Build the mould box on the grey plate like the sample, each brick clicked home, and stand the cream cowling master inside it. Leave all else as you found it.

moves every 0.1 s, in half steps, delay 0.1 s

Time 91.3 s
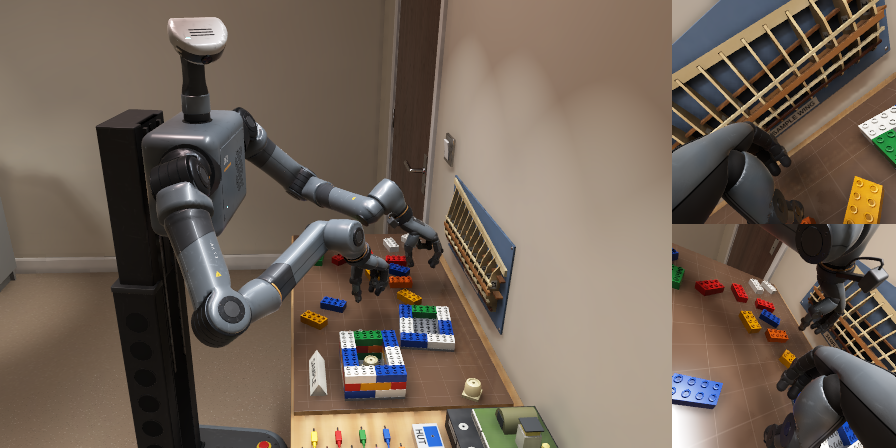C523 R521680569499600500574500567042t517518624i526576625m506577625r487540567e450649483 L560680610501600500400501491041t517482624i526424625m506424625r487460567e471645671

R519510608498526498500 L497498623500504500500
R519512608500526498500 L497500623
R520514606500526498500 L497500619500504502500
R520514606500526498500 L499502611
R518516606500526500500e541496598 L498504601500502500500
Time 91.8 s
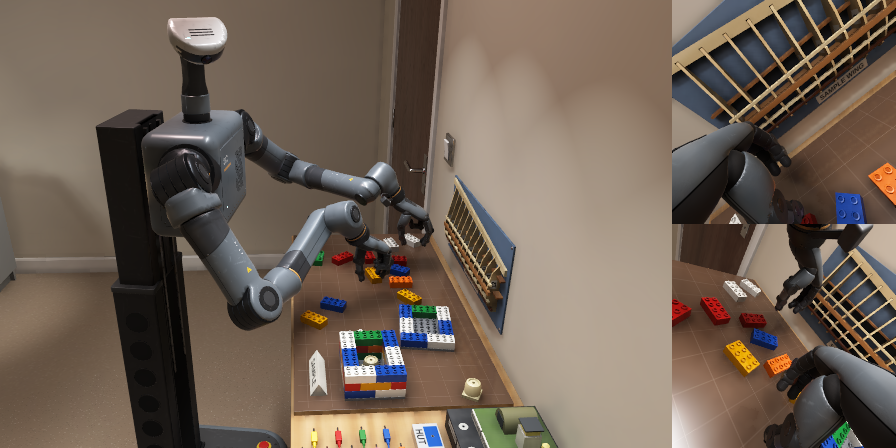C523 R526684599500600500588500547042t517518624i526576625m506577625r487540567e460656511 L558680643500600500400500495041t517482624i526424625m506424625r487460567e457637689

R517520596500526500500e543482584 L499506573e473472532
R517520584500524498500e530482578 L499504546502502500500
R513518561500518498500 L501502522
R509512536500512498500 L499500506500500500500
R504508515
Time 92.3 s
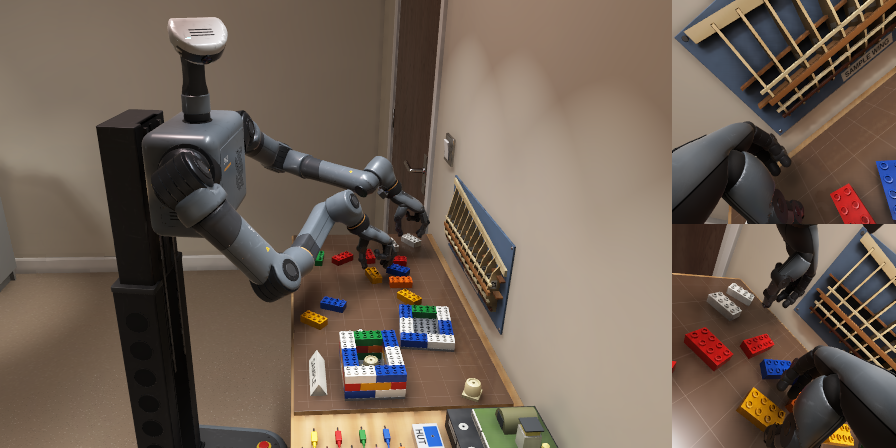C523 R530688619500600499596500529042t517518624i526576625m506577625r487540567e467653531 L558681655500600500400500496041t517482624i526424625m506424625r487460567e452633694

R499502504502502500500
L500500498
hold
hold
hold
R500500500 L500500502
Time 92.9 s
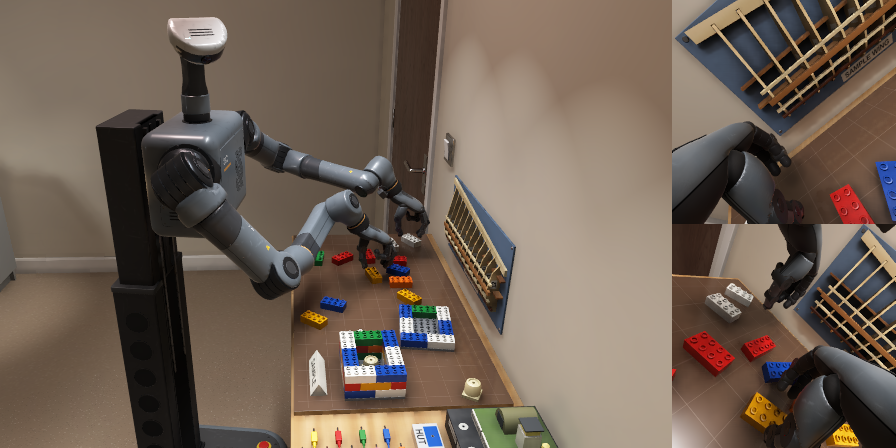C523 R530688620500600500596500528042t517518624i526576625m506577625r487540567e467653532 L558681655500600500400500496041t517482624i526424625m506424625r487460567e452633694

L500498502
hold
hold
hold
R498508500500498500500 L500500498
R498518500
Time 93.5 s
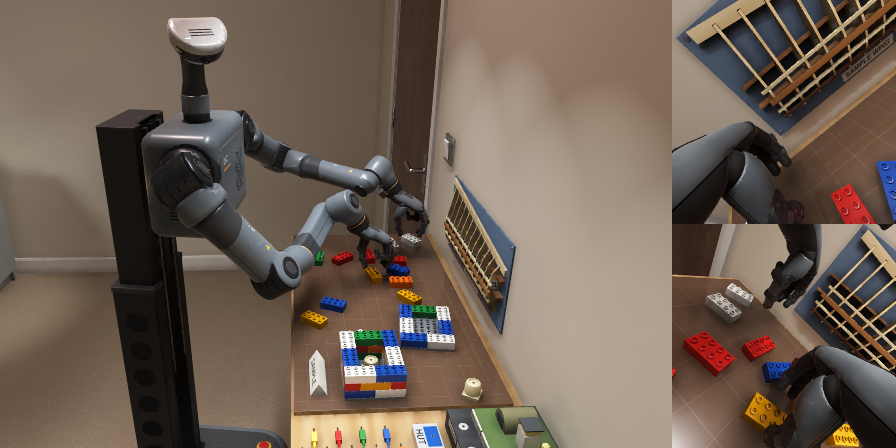C523 R529689620500600500596500529042t517518624i526576625m506577625r487540567e467653532 L558681655500600500400500496041t517482624i526424625m506424625r487460567e452633694

R500528500
R500532500
R498526500
R498520498t500503500i500496500m500496500
R500512498t500509500i499490500m500490500
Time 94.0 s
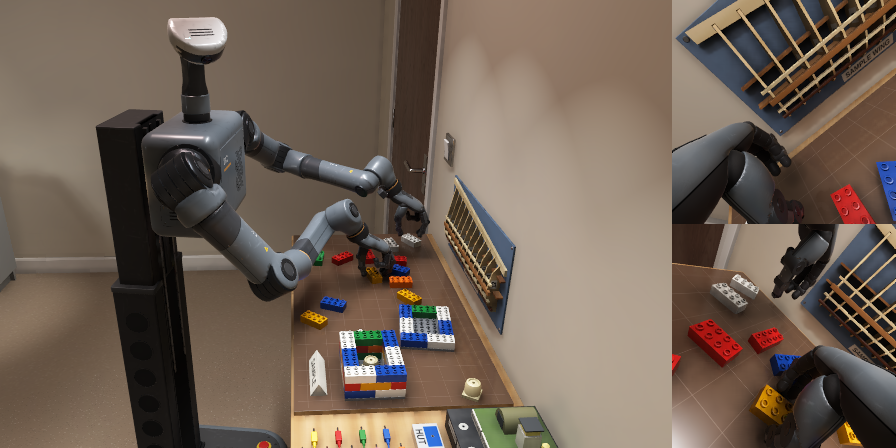C523 R529696620500600500596500529042t517518624i526576625m506577625r487540567e466654532 L558681655500600500400500496041t517482624i526424625m506424625r487460567e452633694

R500508500t500512500i499488500m500487500
Rt500504499i500497499m500498499
Rt501506498i500497498m500498498r500500497
Ri500498499
Rt501507499i500496499m500496499r500500497
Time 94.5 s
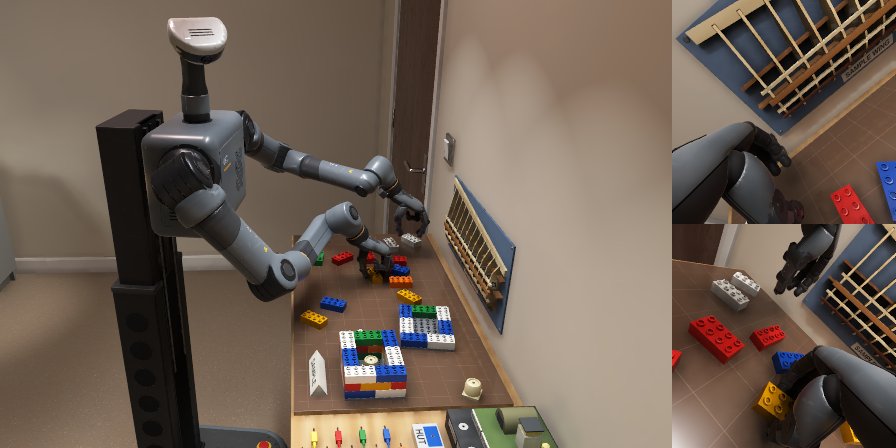C523 R529697620500600500596500529028t517524623i526569624m506569624r487540565e465654532 L558681655500600500400500496041t517482624i526424625m506424625r487460567e452633694

R500496500r500500497 L498500500t500503500i500498500m500497500
R500484498500502500500r500500497 L495500495t500508500i501492500m500491500
R504468490500506500500r500500497 L489500490500502500500t500514500i501487500m500486500
R510456463500512500500 L479504480500506500500t500514500i501487500m500487500
R519450430500516500500r500501498e505500458 L472510473500506500500
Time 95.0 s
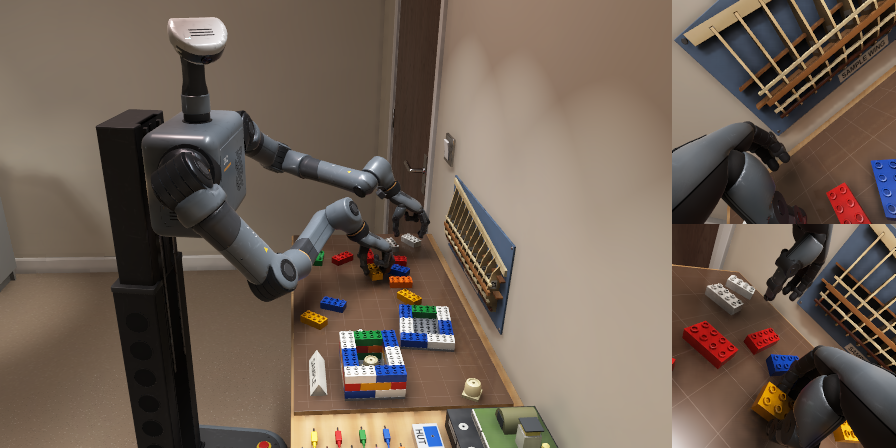C523 R530691617500600500597500524028t517524623i525568624m506569625r487540560e465654530 L555681653500600500400500498066t517494624i527412625m506412625r487460567e451633694

R526458403500518500500e513490429 L469518469500506500500
R530468389500518500500e511486417 L469524467500508500500
R533476384500518500500r500501499e491498430 L472530471500508500500
R531484381500518500500 L477530478500506500500
R531490383498520502500 L484524485500504500500
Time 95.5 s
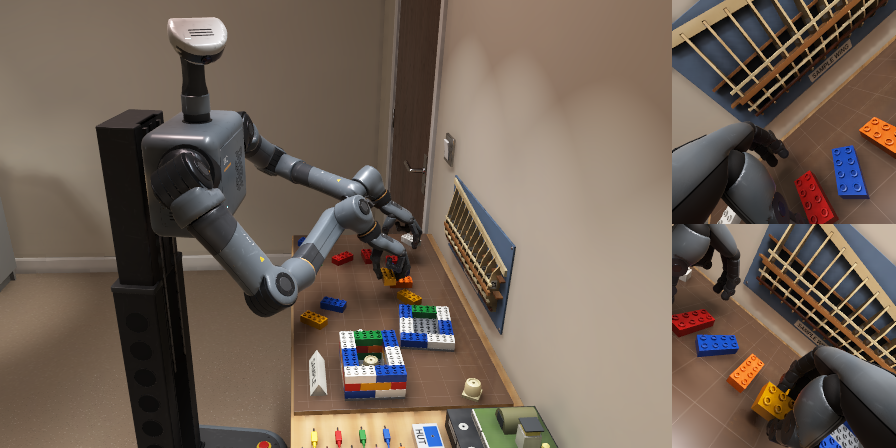C523 R538683590500600501600500509028t517524623i525568624m506569625r487542559e466653514 L549687645500600500400500504074t517499624i528409625m506408625r487460567e447636694

R530494385498520502500 L491516491
R530500389500518500500 L497508495500502500500
R526504401500516500500 L498502500
R519504428498514500500
R511504455498510500500
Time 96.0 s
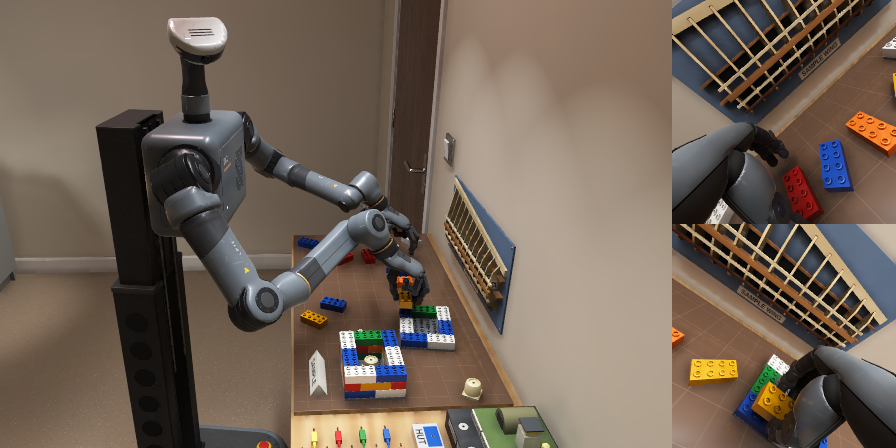C523 R546682561500600500600500492028t517524623i525568624m506569625r487542558e460653500 L547690644500600500400500506074t517499624i528409625m506408625r487460567e446637694

R505502481
R501502494
hold
R500500500
hold
L500500500
hold
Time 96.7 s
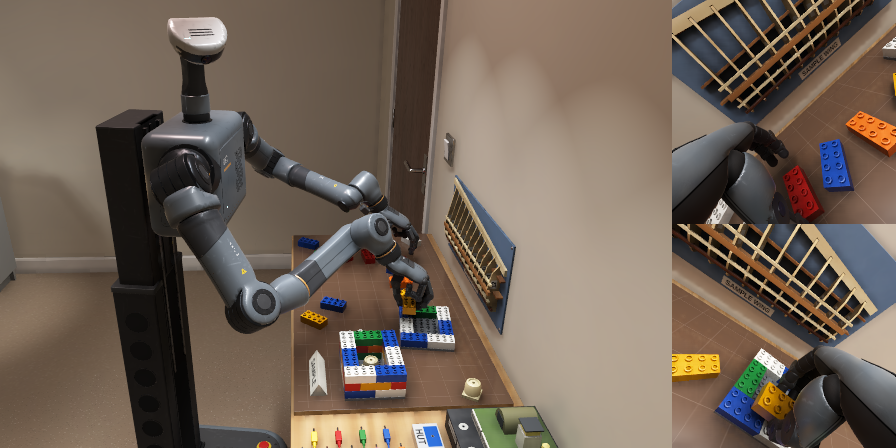C523 R547683558500600500599500489028t517524623i525568624m506569625r487542558e459653498 L547690644500600500400500506074t517499624i528409625m506408625r487460567e446637694

R500500502
hold
hold
hold
R496508499500496500500 L500508498
R492518497502492500500e492498487 L502518498
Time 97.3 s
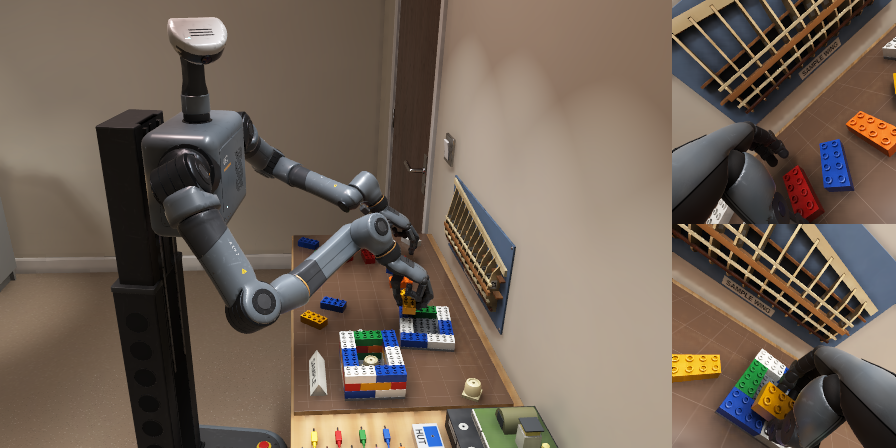C523 R547683558500600500600500491028t517524623i525568624m506569625r487542558e459653498 L547691644500600500400500506074t517499624i528409625m506408625r487460567e446637693

R492524497 L502528498
R498524500500498500500 L500530500
R500520502 L498528500
R500514502 L500520502t500497500i500503500m500502500
R498508502 L500512500t500491500i499508500m500508500
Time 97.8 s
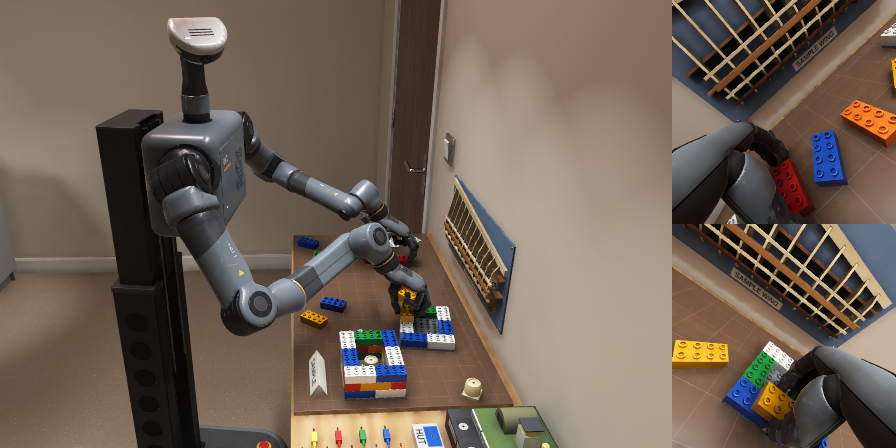C523 R546689558500600500600500493028t517524623i525568624m506569625r487542558e457653497 L547698644500600500400500506073t517498624i528409625m506409625r487460567e446640691

R496504499 Lt500488500i499512500m500512500
R498502498 L500502500t500498500i500501500m500501499
R501502496 L500502500t500495500i500501500m500500499r500500498
R504502499 L500502500t501493500i500501500m500500499r500500497
L500504500i500503500m500503500
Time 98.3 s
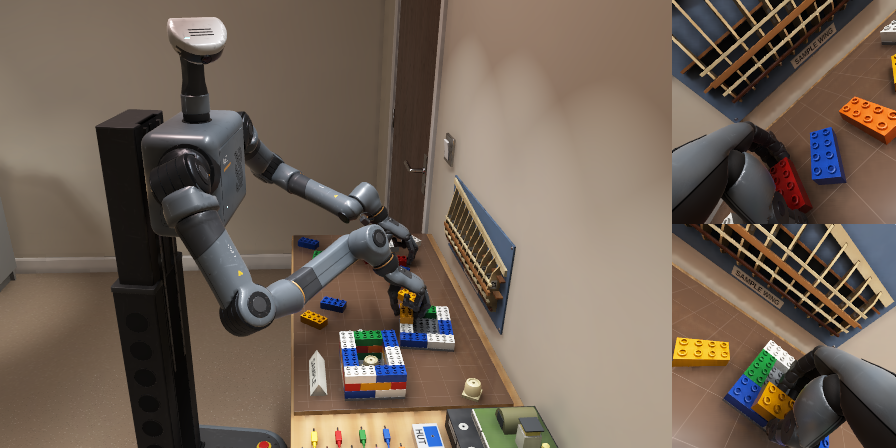C523 R546690557500600500600500493028t517524623i525568624m506568625r487542558e456653496 L547699644500600500400500506061t517492624i527415625m506414624r487460566e446641691

R502502500 L502504502t500493500i500504500m500504500r500500497
R502504502t500506499i500498500m500499500 L502502502i500505500r500500497
Rt500502500i500499500
R500504500t500499500i500501500m500501500 Li500504500r500500497
Rt500499500i500501500m500501500
